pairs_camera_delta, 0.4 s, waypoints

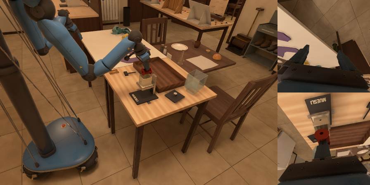R 51 -154 1028, 31 60 74, -47 -58 67, 1. L -553 -492 1468, 12 47 87, -91 -31 28, 94. Base. Camera 1555, 6 -78 -63

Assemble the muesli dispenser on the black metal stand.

R: position x=-3 y=+13 z=+10 rotation rx=-0.1 ry=+0.2 rz=+0.0 grip=-1 | L: position x=+0 y=+0 z=+0
